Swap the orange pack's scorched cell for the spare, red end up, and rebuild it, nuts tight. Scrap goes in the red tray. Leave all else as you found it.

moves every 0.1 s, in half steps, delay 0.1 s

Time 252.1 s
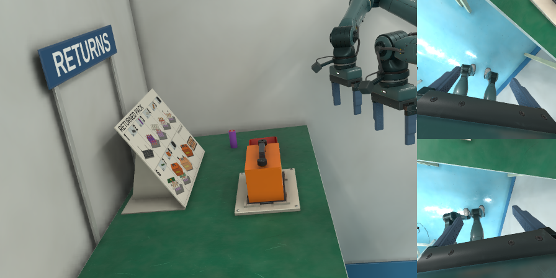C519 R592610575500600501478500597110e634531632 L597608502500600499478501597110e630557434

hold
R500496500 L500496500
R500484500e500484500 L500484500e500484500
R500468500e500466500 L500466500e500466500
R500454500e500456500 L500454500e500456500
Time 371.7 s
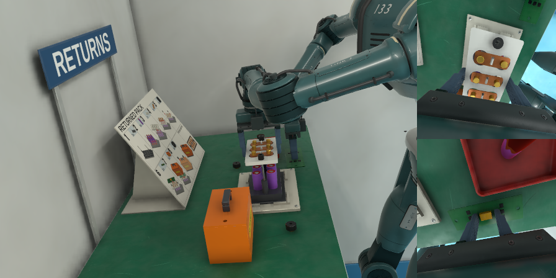C519 R551649590500600500513500599036e598557634 L519621536500600500599500487084e528561460

L500510500
L500510500
L500510500
L500510500
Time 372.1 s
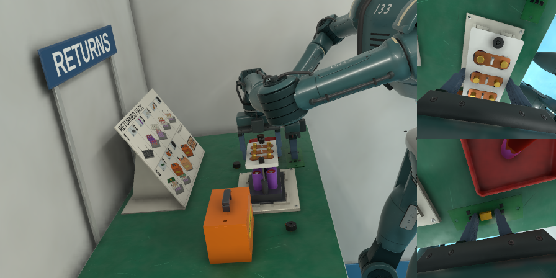C519 R551649590500600500513500599036e598557634 L519623536500600500599500487084e528562460

L500510500
L500510500
L500510500
L500510500
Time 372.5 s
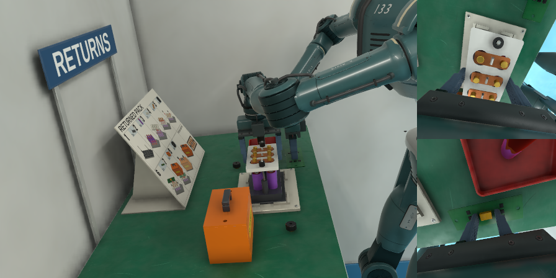C519 R551649590500600500513500599036e598557634 L519626536500600500599500487084e528563460

L500510500
L500508500
L500508500
L500510500
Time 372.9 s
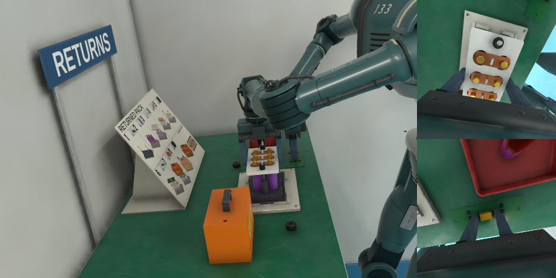C519 R551649590500600500513500599036e598557634 L519628536500600500599500487084e529565460

L500512500
L500510500
L500510500
L500510500
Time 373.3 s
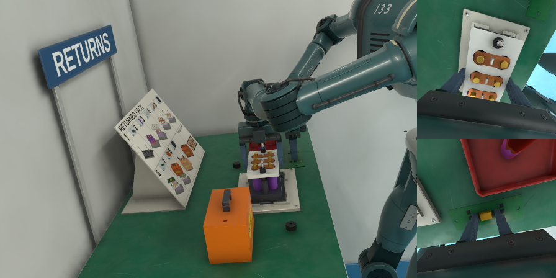C519 R551649590500600500513500599036e598557634 L519630536500600500599500487084e529566461

L500510500
L500512500500498500500
L500516500
L497500499501500502500
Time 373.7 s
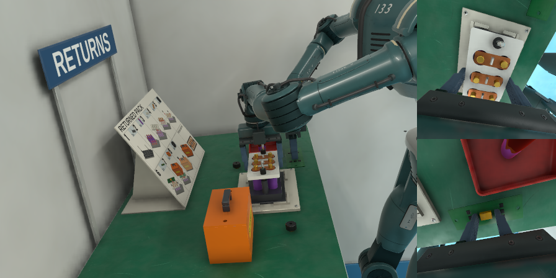C519 R551648590500600500513500599036e598557634 L520631536501600499599499488084e530566461

L497498499
hold
hold
L500500500
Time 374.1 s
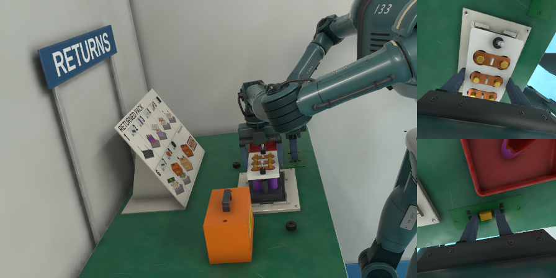C519 R551649590500600500513500599036e598557634 L519631536500600500599500487084e529566461

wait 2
L499498498
hold
L497502499
L497506499
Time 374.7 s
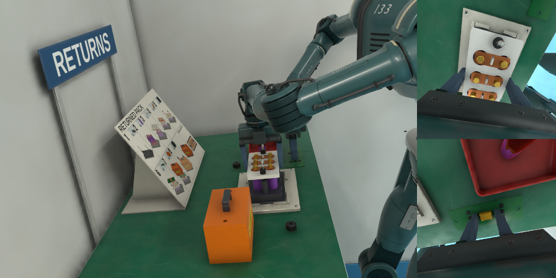C519 R551649590500600500513500599036e598557634 L519631536500600500599500487084e529566461

L498510501
L497514499
L500500500500500500500
L499500498
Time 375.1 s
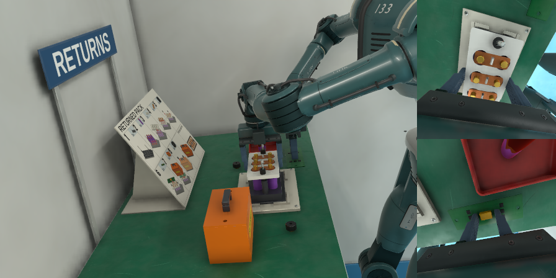C519 R551648590500600500513500599036e598557634 L519631536500600500599500487084e530567461

hold
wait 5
L497502499
hold
hold
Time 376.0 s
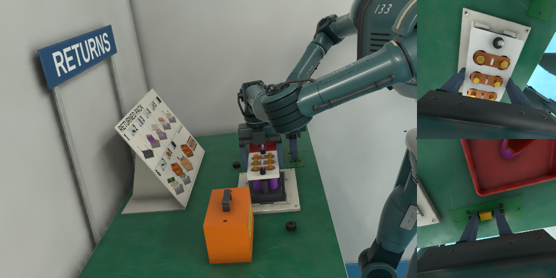C519 R551648590500600500513500599036e598557634 L519631536500600500599500487084e529567461

hold
L500504500
hold
hold
L500502500
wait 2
L497502499
L498502501
L501502502
L502502499
hold
L499502498
hold
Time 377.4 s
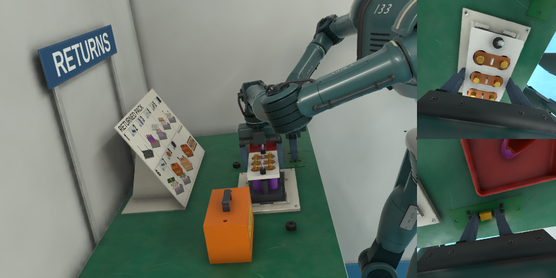C519 R551649590500600500513500599036e598557634 L519631536500600500599500487084e529567461

L499502496
L497502497
hold
L495504498
L494502500
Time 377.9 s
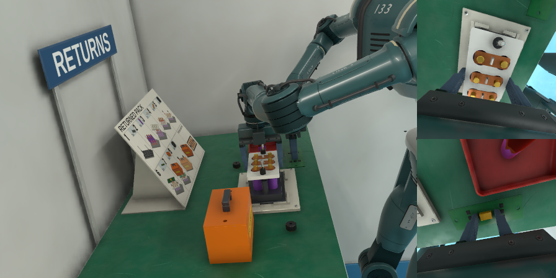C519 R551649590500600500513500599036e598557634 L519631536500600500599500487084e529567461

hold
L496502501
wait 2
L498502501
L501502502
hold
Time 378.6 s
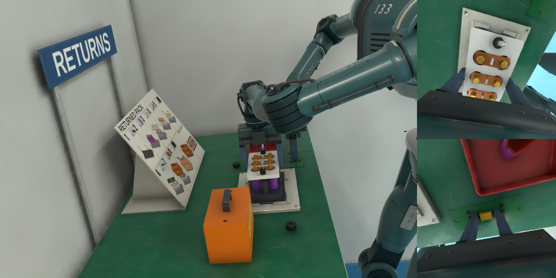C519 R551649590500600500513500599036e598557634 L519631536501600500599499487084e530567461

L503502501
L502500499501502502500
L501502502
hold
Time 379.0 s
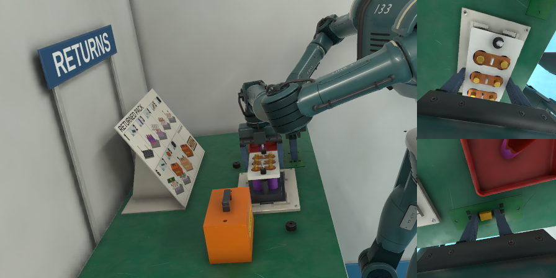C519 R551649590500600500513500599036e598557634 L520631536500600500599500487084e530567461

L503502501
hold
L504502499
L503502497
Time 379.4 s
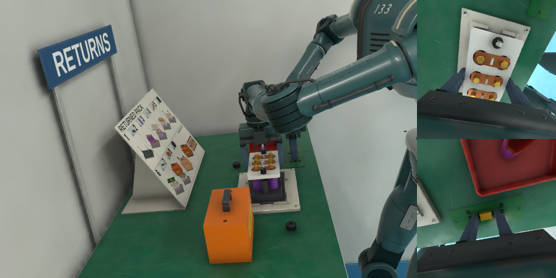C519 R551649590500600500513500599036e598557634 L520631536500600500599500487084e530567461

L503502497
L503502497
L503502497
L502502495
L502502493
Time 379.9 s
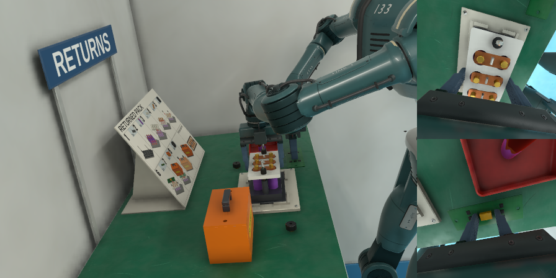C519 R551649590500600500513500599036e598557634 L520631535500600500599500487084e529567460

L500502494
L498504494
L497504497498500501500
hold
L497504499498498501500
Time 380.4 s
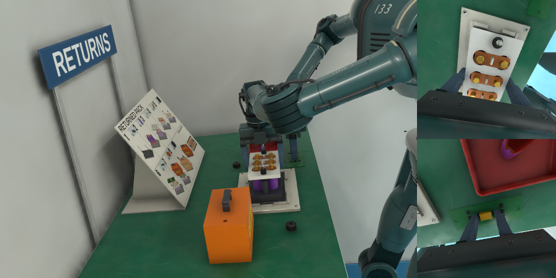C519 R551649590500600500513500599036e598557634 L520631535500600500599500487084e529567460

L498500501
L500498500
hold
L501500502
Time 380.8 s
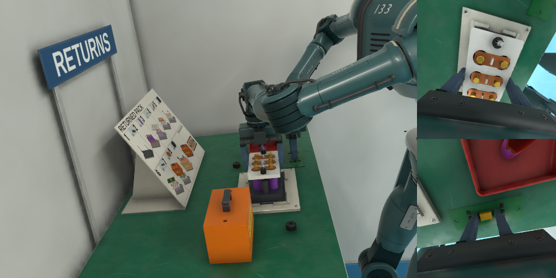C519 R551649590500600500513500599036e598557634 L520631535499600500599501488084e530567461

L499502503500502500500
L498502501
L499502498
L499502496
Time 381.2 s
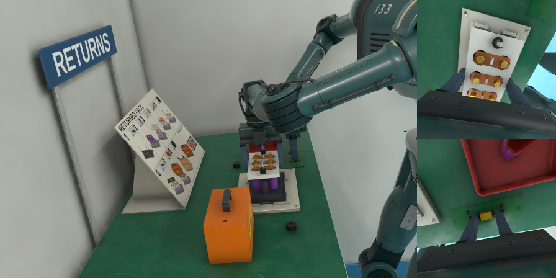C519 R551649590500600500513500599036e598557634 L520631536499600500599501487084e530567461

hold
L497502497
L496502499
L494502500
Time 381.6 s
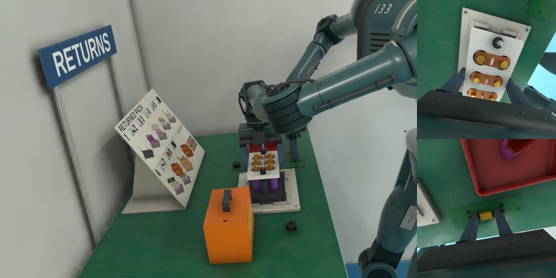C519 R551649590500600500513500599036e598557634 L520631535499600500599501487084e529567461

hold
L492502503
hold
L494502502
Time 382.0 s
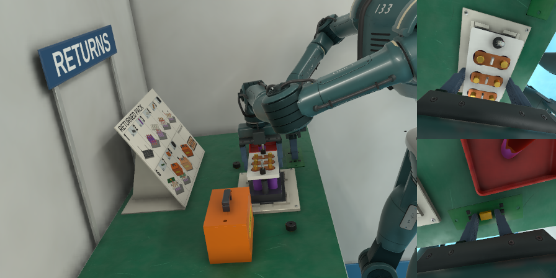C519 R551648590500600500513500599036e598557634 L519631536500600500599500487084e530567461

L496502501500500500500
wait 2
L498500501
L500496500
L500494500
L502496499500498500500
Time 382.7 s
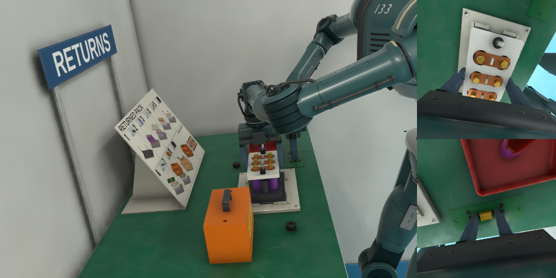C519 R551649590500600500513500599036e598557634 L519631536500600500599500487084e530567461

L502500499
L500504500500500500500
hold
L501504502
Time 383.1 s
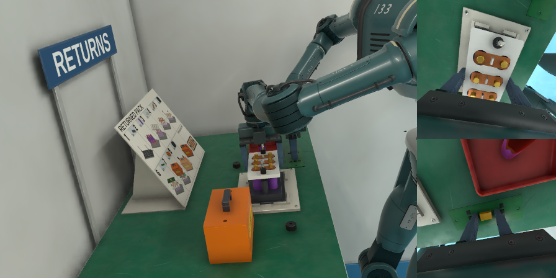C519 R551649590500600500513500599036e598557634 L519631535500600500599500488084e530567461

hold
hold
L501502497
hold
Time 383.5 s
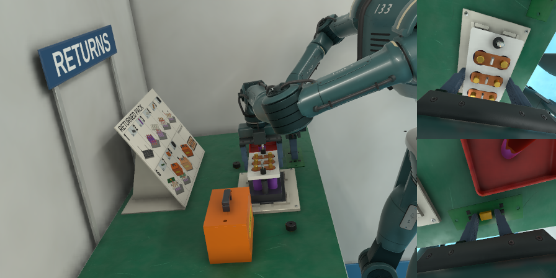C519 R551648590500600500513500599036e598557634 L520631536500600501599500488084e530567461

L500502500498502501500
L499504503
L499502504
hold
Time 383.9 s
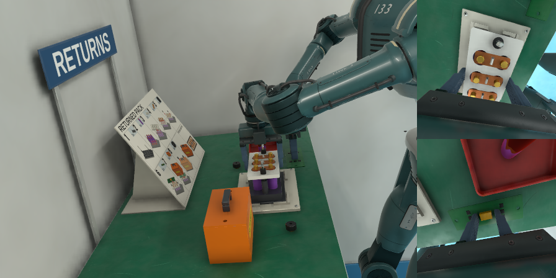C519 R551649590500600500513500599036e598557634 L520631536500600500599500487084e530567461

L501502504
L504502505
L505502507
L505502509
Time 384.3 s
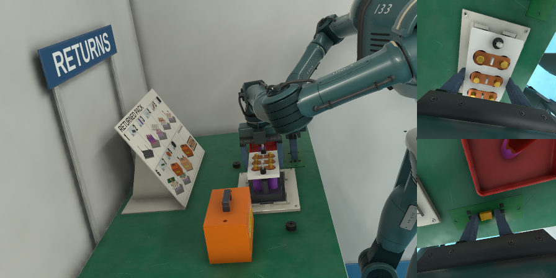C519 R551649590500600500513500599036e598557634 L520631536500600500599500487084e530567461

L507502508
L508502506
L508502504
L504500501499502498500
L502496499
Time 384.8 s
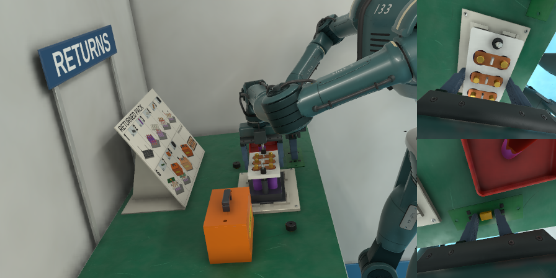C519 R551649590500600500513500599036e598557634 L520631536499600500599501487084e530567461

L502494499
L499496498500500500500
L500500500502498499500
L500502500
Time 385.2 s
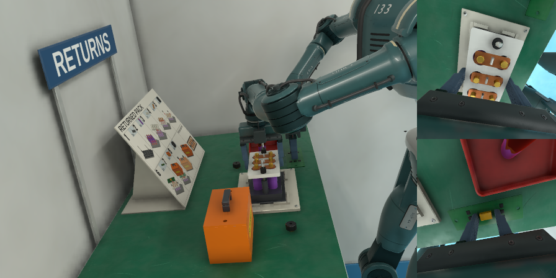C519 R551649590500600500513500599036e599557634 L520631536500600499599500487084e530567461

L500502500500498500500
L500504500
hold
L502502499
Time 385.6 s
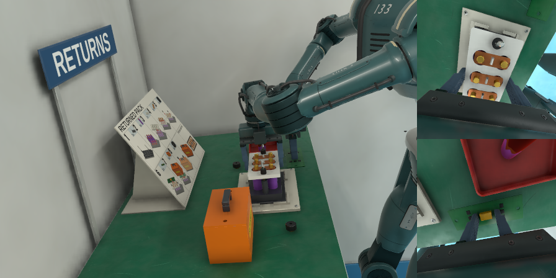C519 R551649590500600500513500599036e598557634 L520631536500600500599500488084e530567461

L502504499500502500500
L500504500
L500502500500502500500
L500502500
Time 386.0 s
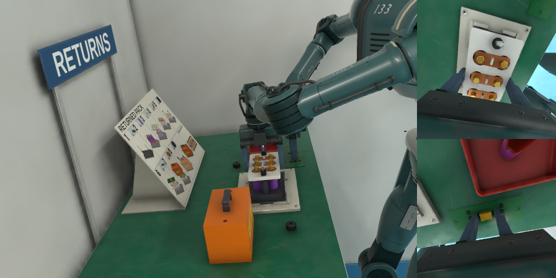C519 R551649590500600500513500599036e598557634 L520632536500600500599500487084e530568461

L500504500
hold
L500502500
L500502500
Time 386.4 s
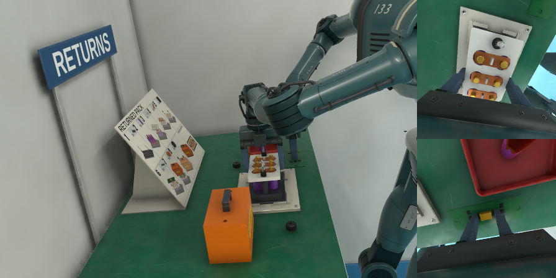C519 R551649590500600500513500599036e598557634 L520633536500600500599500487084e530568461

L500504500
hold
L500504500499500503500
hold
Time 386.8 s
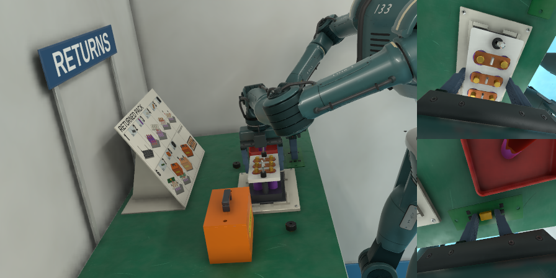C519 R551649590500600500513500599036e598557634 L520634536500600500599500486084e530568461

L499506498
L499504498500500500500
hold
L500502500502500499500
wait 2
